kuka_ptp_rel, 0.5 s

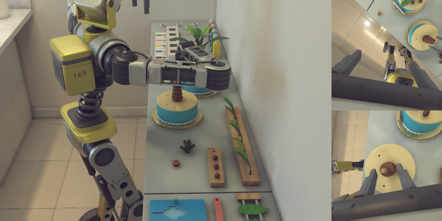R joints 89 42 -96 124 -96 57 3, 362 -29 185, 8 46 -88, 98 -18 0, 45. L joints -15 132 45 111 -43 94 -134, 327 237 435, 0 0 -100, 0 -100 0, 110. Torso joints 452. Base. Camera -407 -1336 1001, 40 74 -54, 88 -48 -1

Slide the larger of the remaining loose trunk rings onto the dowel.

R: PTP_REL {A1 -2.99, A2 13.60, A3 2.38, A4 1.95, A5 17.14, A6 6.44, A7 -42.08}
L: PTP_REL {A1 -0.01, A2 -0.06, A3 -0.03, A4 -0.02, A5 -0.03, A6 0.03, A7 -0.05}
